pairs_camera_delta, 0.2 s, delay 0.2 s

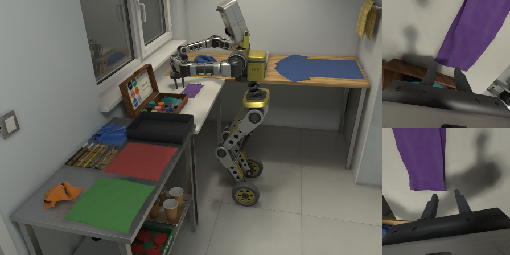R -38 -411 2608, 16 88 45, -98 9 16, 40. L -81 -301 2409, 15 87 47, 99 -9 -14, 40. Base. Camera 959, -5 -88 -48

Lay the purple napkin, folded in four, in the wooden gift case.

R: position x=-1 y=+5 z=-16 rotation rx=-2.4 ry=-14.5 rz=-4.0 grip=+3 | L: position x=+32 y=-7 z=+3 rotation rx=+0.2 ry=-15.1 rz=-4.9 grip=+3 | base forward=+0 left=+0 turn_left=+0.0
